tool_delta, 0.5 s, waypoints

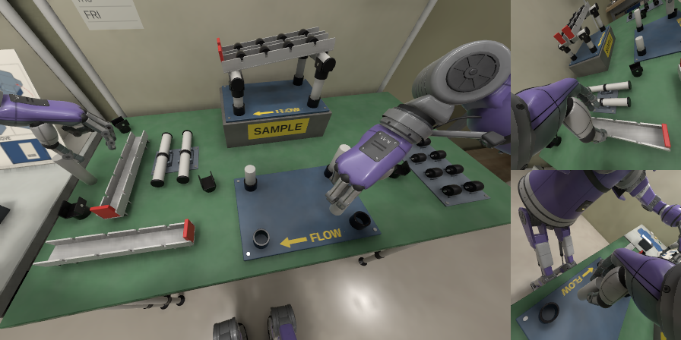R 180 300 165, 1 100 0, -86 1 -51, 21, tips 15 28 124, 23 64 125, 6 64 126, -10 43 56. L -368 279 273, 1 100 0, -70 0 -71, 48, tips 15 -15 124, 24 -78 126, 6 -78 125, -10 -40 66. Base. Head -11 52. Camera 1278, 0 79 61, 100 0 0

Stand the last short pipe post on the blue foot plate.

R467646501499500456485t501514496i499495498m500493497r500499500 L418575503499499507499t500499500m500500500r500500500 E500500
